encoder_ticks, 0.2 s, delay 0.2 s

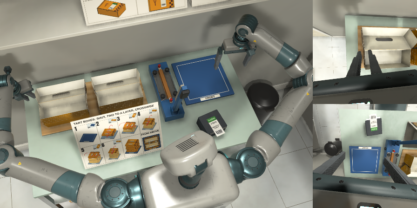R joints 102 60 -79 104 -79 109 -128, 554 -386 410, 0 0 -100, 11 99 0, 128. L joints 83 61 -82 67 92 -74 14, 720 563 225, 27 -13 -95, 13 -98 17, 22. Torso joints 850. Base. Camera -165 203 1578, 45 -15 -88, -26 -97 3
3210,2728,1151,3227,1152,3290,597,128,2996,2739,1116,2807,3098,1205,2207,22,850,0,0,2048

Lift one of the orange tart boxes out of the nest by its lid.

3211,2728,1152,3229,1153,3291,598,128,2995,2691,1088,2724,3111,1237,2170,22,849,0,0,2048
